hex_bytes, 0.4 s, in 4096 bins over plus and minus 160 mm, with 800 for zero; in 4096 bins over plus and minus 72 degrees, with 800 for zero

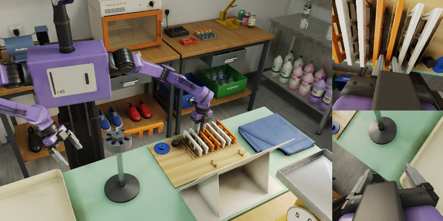R -361 876 847, 53 83 -17, -32 1 -95, 94. L 203 952 1116, 0 100 0, -89 0 -46, 24. Base. Camera 1006, 2 60 80, 100 -3 0

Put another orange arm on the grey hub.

8008008008008008000008008027DA800800800FFF800800800
